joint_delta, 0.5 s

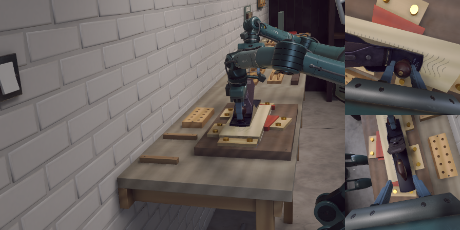R joints 97 46 -72 88 -67 96 -42, 489 -179 195, -1 43 -90, 100 -1 -1, 54. L joints 115 31 -113 92 120 -70 53, 489 95 91, -1 -23 -97, -2 97 -23, 39. Torso joints 252. Base. Camera 235 1624 523, 31 -91 -27, -95 -30 -6

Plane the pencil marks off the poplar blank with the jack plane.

R439491478551453427512500 L504496499499499492502461 B500500500
